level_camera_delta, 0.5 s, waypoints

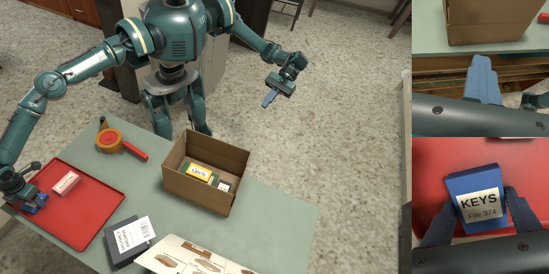R -575 871 358, 2 100 -2, 95 -2 -30, 58. L 266 646 678, -58 54 -62, -73 0 68, 0. Base. Camera 893, 4 79 62, 100 -6 0

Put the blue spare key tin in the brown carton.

R501474500500500500486 L500500500500500500501 B500500500
